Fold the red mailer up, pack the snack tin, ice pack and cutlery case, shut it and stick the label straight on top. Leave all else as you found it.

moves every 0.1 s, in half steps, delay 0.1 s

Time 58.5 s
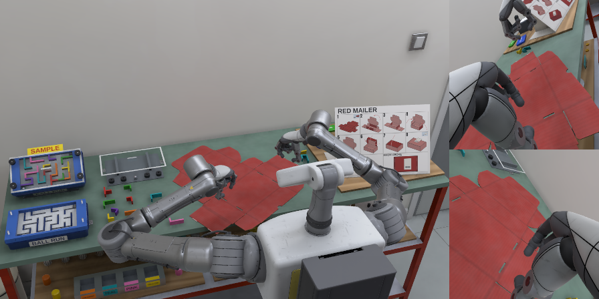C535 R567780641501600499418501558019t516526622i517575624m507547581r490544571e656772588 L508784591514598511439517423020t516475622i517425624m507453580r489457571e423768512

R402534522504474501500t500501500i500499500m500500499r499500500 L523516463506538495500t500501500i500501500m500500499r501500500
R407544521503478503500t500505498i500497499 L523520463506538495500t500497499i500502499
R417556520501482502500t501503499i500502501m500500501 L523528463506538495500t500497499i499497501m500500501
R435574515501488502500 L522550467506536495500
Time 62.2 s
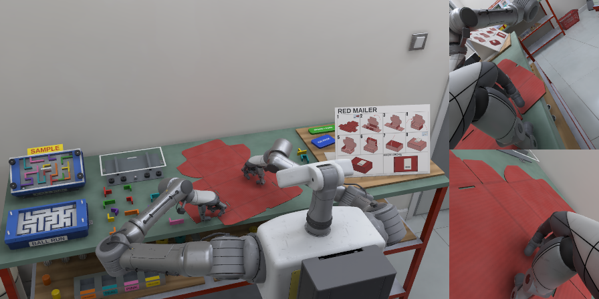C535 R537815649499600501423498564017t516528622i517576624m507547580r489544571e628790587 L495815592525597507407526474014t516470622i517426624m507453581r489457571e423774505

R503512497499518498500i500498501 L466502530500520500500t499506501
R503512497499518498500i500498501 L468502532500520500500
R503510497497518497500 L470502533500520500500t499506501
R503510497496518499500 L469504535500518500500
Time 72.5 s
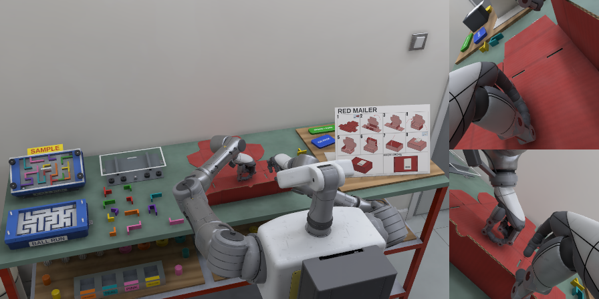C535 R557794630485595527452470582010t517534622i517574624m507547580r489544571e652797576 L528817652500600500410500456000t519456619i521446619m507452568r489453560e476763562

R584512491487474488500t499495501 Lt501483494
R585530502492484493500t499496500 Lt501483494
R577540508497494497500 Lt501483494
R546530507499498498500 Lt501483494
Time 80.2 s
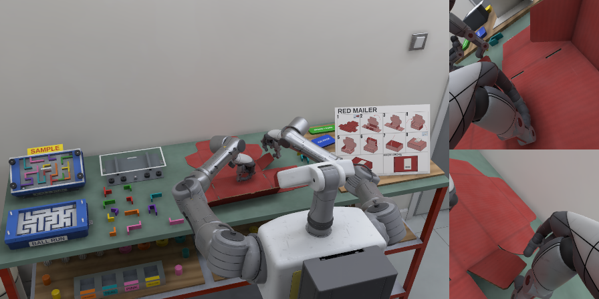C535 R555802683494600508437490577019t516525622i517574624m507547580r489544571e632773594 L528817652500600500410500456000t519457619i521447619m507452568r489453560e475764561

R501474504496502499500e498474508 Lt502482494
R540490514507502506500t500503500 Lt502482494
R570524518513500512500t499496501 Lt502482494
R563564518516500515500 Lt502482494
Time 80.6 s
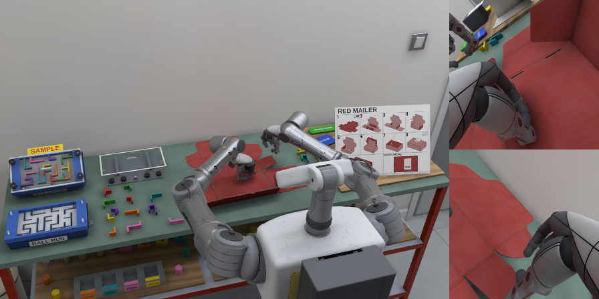C535 R558799684494599508438490578011t517533621i517574624m507547580r489544571e632769596 L528817652500600500410500456000t519457619i521447619m507452568r489453560e475763561

R529590515520500516500 Lt502482494
R504580507517500513500t500498500 Lt502482494
R498540501 Lt502482494
Lt502482494
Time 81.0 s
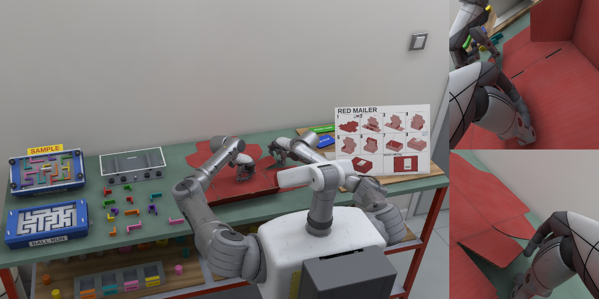C535 R564814687484597520440474575016t516528622i517574624m507547580r489544571e640782589 L528817652500600500410500456000t519457619i521447619m507452568r489453560e475763561

Lt502482494
Lt502482494
R499502502 Lt502482494
R496502501 Lt502482494
R474502497500498500500 Lt502482494
R455502491500496500500 Lt502482494
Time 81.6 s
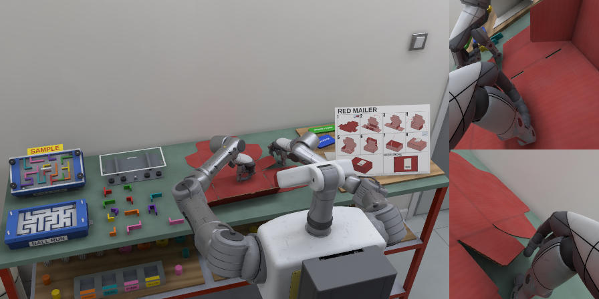C535 R564814687483597520440474576016t516528622i517574624m507547580r489544571e640783589 L528817652500600500410500456000t519457619i521448619m507452568r489453560e475763561

R464502494500496500500 Lt502482494
R488498499500496500500 Lt502482494
R491482495503492503500 Lt502482494
R484462491507484506500 Lt502482494
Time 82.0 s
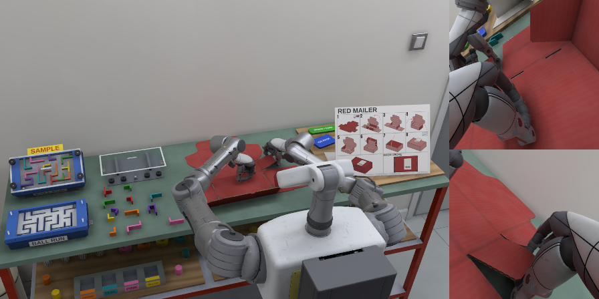C535 R558814686483597520438474574016t516528622i517574624m507547579r489544571e637783589 L528817652500600500410500456000t519457619i521448619m507452568r489453560e475763561

R474454488510476509500i500499499m500500501 Lt502482495
R467456486511470512500 Lt502482495
R457464481509466511500 Lt502482494
R454474480507466510500 Lt502482494
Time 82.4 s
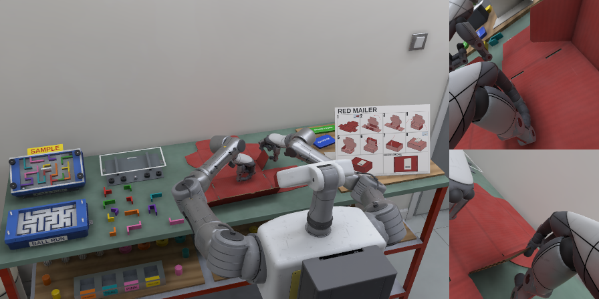C535 R552805683473594523429465560016t516528622i517574624m507547580r489544571e639780591 L528817652500600500410500456000t519457619i521448619m507452568r489453560e475763561

R450484479504466509500 Lt502482494
R448492479500464506500 Lt502482494
R448502479500464500500i500499500 Lt502482494
R447510481497464495500 Lt502482494
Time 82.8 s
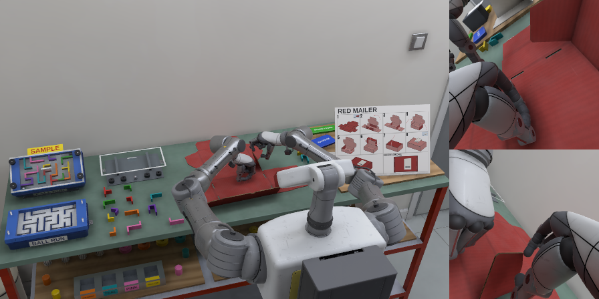C535 R541801679462591518418458539016t516528622i517574623m507547580r489544571e634775593 L528817652500600500410500456000t519457619i521448619m507452568r489453560e475763561

R449520481496468491500 Lt502482494
R451530482497474489500i500501500 Lt502482494
R457544483496484484500 Lt502482494
R466550488497494482500 L499524496t502482494i503513493
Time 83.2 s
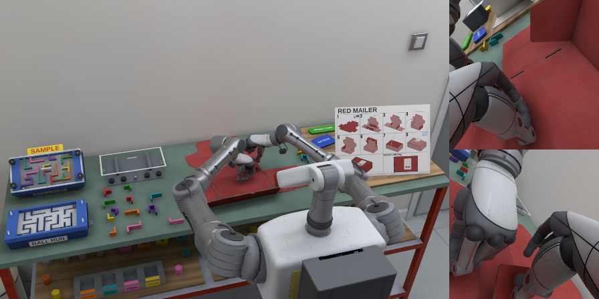C535 R530805674464593507409464518017t516527622i517573623m507547580r489544571e620770596 L528817652500600500410500456000t519457618i521448619m507452568r489453560e475763561

R481534494497500489500 L492488491500498500500t500490497i501506497m500500502r500501502
R498506499i500499500 L484444485500496500500t498504502i498491503m500501508r500503507
R520472502504502507500t500500501 L476410474501492498500t497514502i497481503r500501507
R539442503505500518500 L468406460501486496500t497515502i497481503m499501509r501503508e432464476
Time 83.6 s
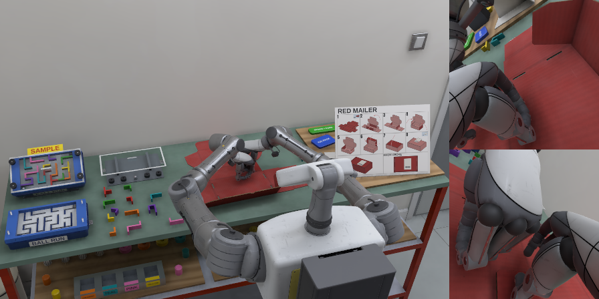C535 R525812673472596504406472517016t516528621i518574623m507547580r489544571e612769596 L526812651499600500411499454000t519457620i520445621m507452570r489455563e471762560

R549426502502492515500t500500501 L458424442503478497500r500501505
R551428498500486506500 L450442429503472497500
R540440478500482494500 L445456424502468494500m500500502
R525456455499480481500t500502499i500499500e520460510 L447464424504466495500
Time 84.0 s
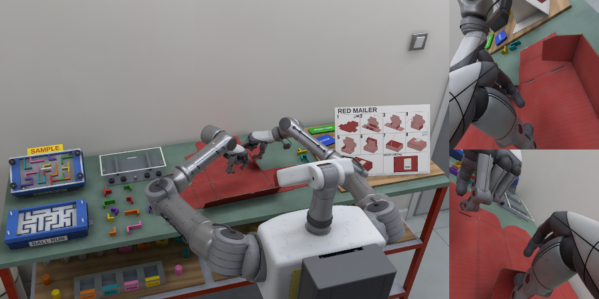C535 R534798674463593505408463511016t516528623i518574623m507547580r489544571e622766597 L518795640501600502420502441016t516472622i517427624m506453579r489457571e451756550

R510476438499480475500t501506499i500495500 L452476428506464495500
R498496429498482470500 L460488430507466496500
R491522424498484470500i501495500 L466498436509466496500
R488542428500486473500t501504500i501495500 L472506440511466497500
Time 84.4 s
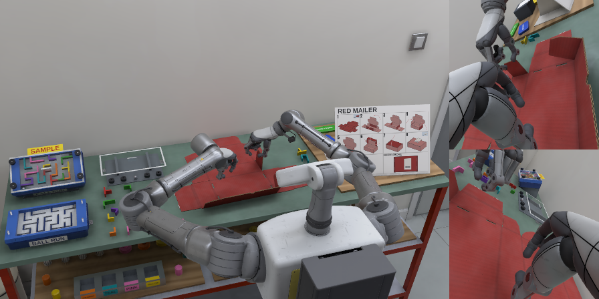C535 R538793662480598500402480498010t517532622i518570624m507547580r489544571e628761599 L507789624503600508438509422017t516472622i517426624m507454580r489456571e435758534

R485564435500488479500t501504500i501495500 L477512443511466499500
R486576446500490485500i500495500 L479516444511468499500
R489578457501492490500t500504500i500495500 L481516444513468499500
R489570466500494492500t500504501i500495500 L479518444513466499500
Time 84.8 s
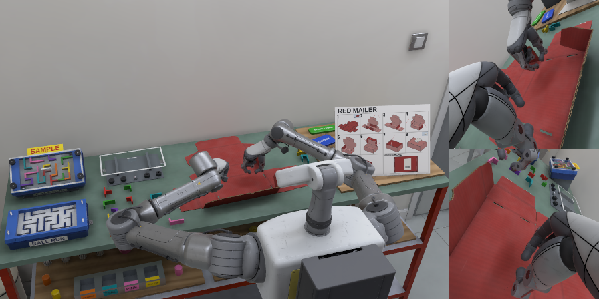C535 R535806648496600500401496489003t517537622i519565624m507547580r489544571e628766597 L501791612502598518460517410017t516472622i517426624m507454580r489456571e427766521

R495550480i501495500 L473522442513466498500
R500530492t501504500i501495500 L464528444513470499500
R504530495t501505500 L447540453508478500500
R503536497t501504500i500497501 L435550467502488501500
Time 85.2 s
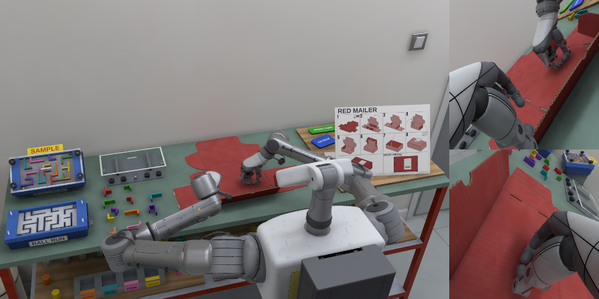C535 R534816644499600500401499486000t518540622i520559623m507547580r489544571e627770596 L495795600498596529483528405017t516472622i517426624m507454580r489456571e425777507

R504536499 L455536483
L484514497
Rt500501502
hold
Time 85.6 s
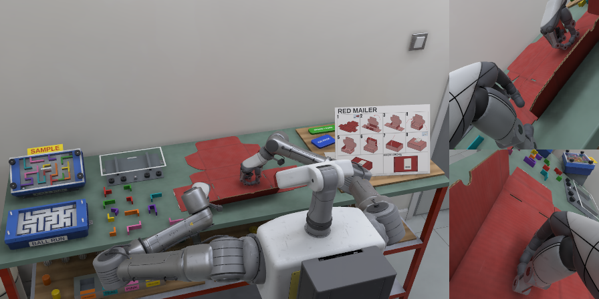C535 R533816644499600500401499486000t518542620i520556621m507547580r489544571e626771596 L485802595497595530488529405017t516472622i517426624m507454580r489456571e422779496

L502500501
R507534498
Rt500500501i500501501
Rt500508498i501493497m500500497r500500497 L501502502
Rt501516494i503485492
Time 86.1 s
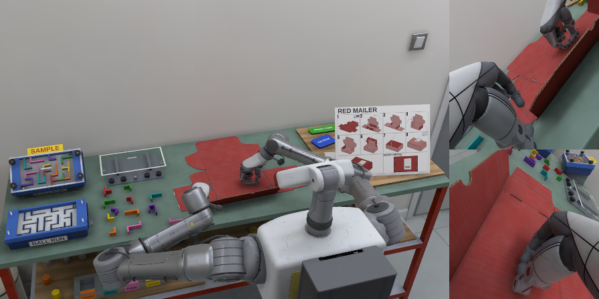C535 R533816644499600500401499486000t518542620i520556621m507547580r489544571e625771596 L486802595496595530488529405017t516472622i517426624m507454580r489456571e422779496

Rt501518493i503484491m500500496r500500497
Rt501518494i503485492m500500497r500500497
Rt501517495m500500497r500500497
Rt501517495m500500497r500500497
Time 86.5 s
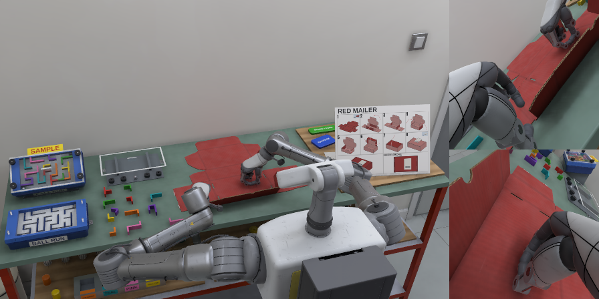C535 R534817644500600500401500486000t519543618i521553619m507547576r489544568e625771596 L486803595496595529488529405017t516472622i517426624m507454580r489456571e422779496

Rt501517495m500500497r500501497
Rt501517495m500500497r500501497
Rt501517495m500500497r500501497 L502508507
Rt501517495m500500497r500501497 L503538526
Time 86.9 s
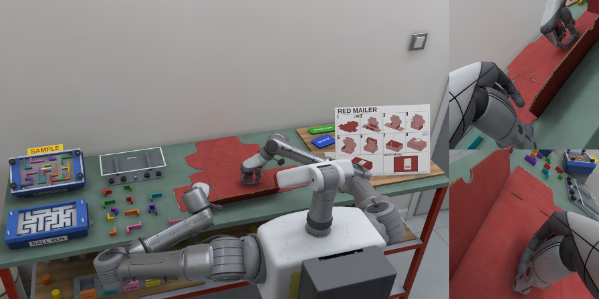C535 R534817644500600500401500486000t519543618i521554619m507547572r489545564e625771596 L486802595496595529488529405017t516472622i517426624m507454580r489456571e422779496

Rm500500497 L511552541
Rt503516495i503488493m500501498r500501498 L528528546
R505530497t503515495m500501498r500501499 L539496547502504501500
Ri503489493m500501499 L525482543501516504500
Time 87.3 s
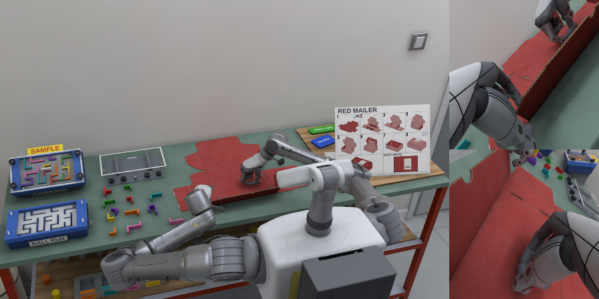C535 R533817644500600500401500486000t519543618i521553619m507547569r489546561e625771596 L488810603496596529488529405017t516472622i517426624m507454580r489456571e427786501

Rt503514495m500501499 L508478538498528506500
Rt503513495i503490493 L502478536498534506500e481440524
Ri503491494 L508478538499536504500
Rt502512496 L517478536499534504500
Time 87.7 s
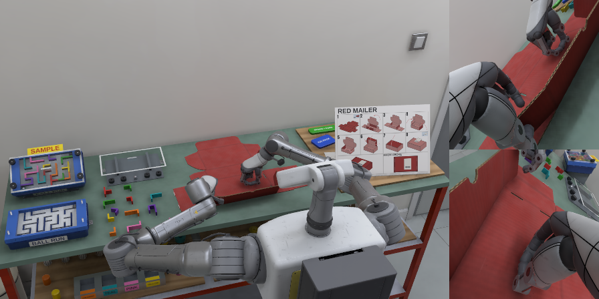C535 R533817644500600500401500486000t519543617i521554618m507549568r489546560e625771596 L492806611498596529470527409018t516474622i517426624m507454580r489456571e426778509

Ri503492495 L523480534499534504500t500498500
Rt502511497 L530484532498536506500
L536488527498536506500t500497500
Rt502510497i502492495 L541490522498536506500
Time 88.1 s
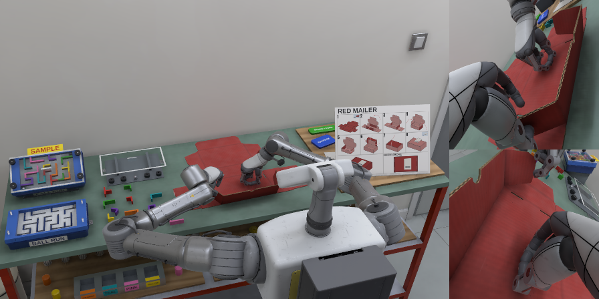C535 R534817644500600500401500486000t519543617i521554617m507549567r489546560e626771596 L497802619502596528446524420018t516474623i517426624m507454580r489456571e426767517

Ri503493496 L546494515496534505500
Rt502509497 L548500508497534503500
L549504502499534504500t500498499
Rt501508498i497498499 L549508496498536506500
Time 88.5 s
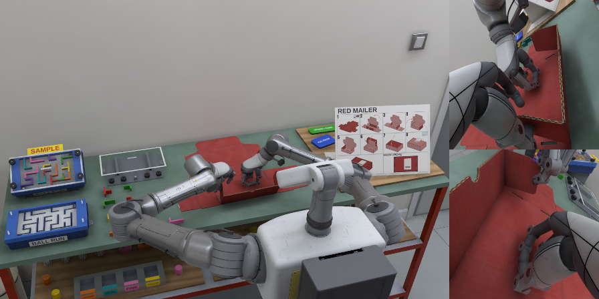C535 R534817644500600500401500486000t519544616i526553616m507549567r489546560e626771596 L506801622505597525425520437017t516473623i517426624m507454580r489456571e429758526

L547512489498534506500t500498499
L548518478499524504500
Ri499495498 L540520476497514503500
Ri500494497 L523512486498508501500
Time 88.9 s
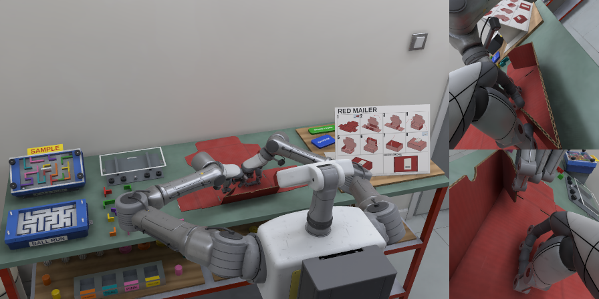C535 R534817644500600500401500486000t519544616i524555616m507549567r489546560e626771596 L517804620507597523412517456016t516472622i517426624m507454580r489456571e433755533

L501498498500500500500
Ri498496499 L477476508501490498500e492484493
Ri497497500 L459460511501482496500e484476485
L455454504502474494500
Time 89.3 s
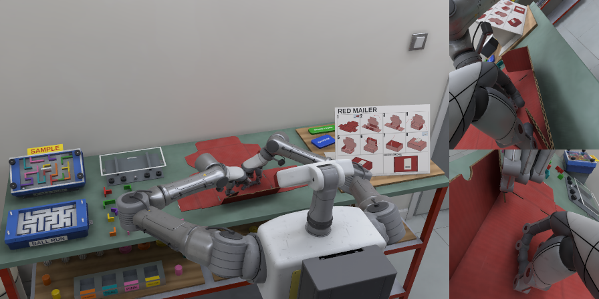C535 R534817644500600500401500486000t519545616i526554615m507549567r489546560e626771596 L518803619507597523412516456015t516471622i517426624m507454580r489456571e433754533

Ri498496499 L456454500500470494500t500501501
Ri499495498 L455456504494476492500
L451462519488486490500
L439474545484494491500
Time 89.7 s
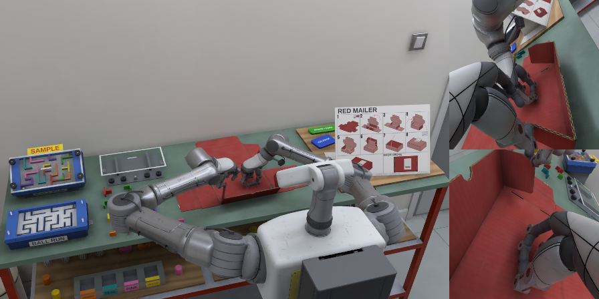C535 R534817644500600500401500486000t519544616i525554616m507549567r489546560e626771596 L508793619507597523423520440016t516472622i517426624m507454580r489456571e428750527

Ri498496499 L432486563484496489500
L431502567490488491500
L429518567500476494500
Ri499496499 L425524566503470497500
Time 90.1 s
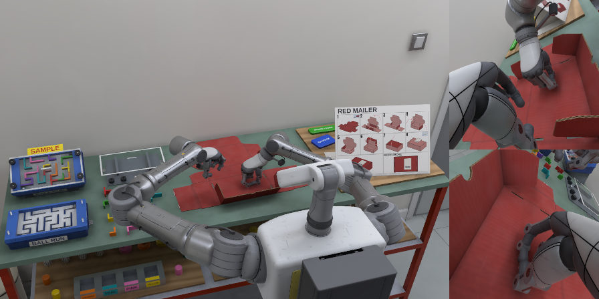C535 R534817644500600500401500486000t519544616i526554615m507549567r489546560e626771596 L494790631514598513428519433016t516472623i517426624m507454580r489456571e430746530

L427530564505472497500
L434542562507478498500e519524522
Ri498497500 L440556557507486498500
L450570550504498499500
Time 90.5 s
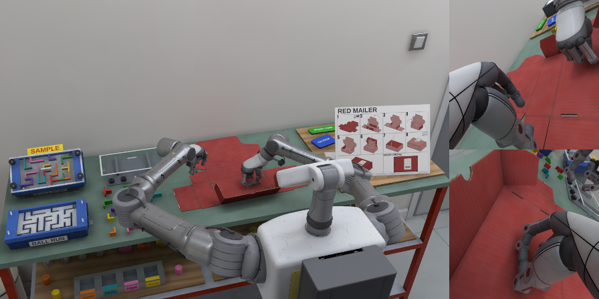C535 R534817644500600500401500486000t519544616i526554615m507549567r489546560e626771596 L478797645514597518443523421016t516472623i517426624m507454580r489456571e432750533

L464572539504508499500
Ri498496499 L482546520
Ri499496499
L501502498
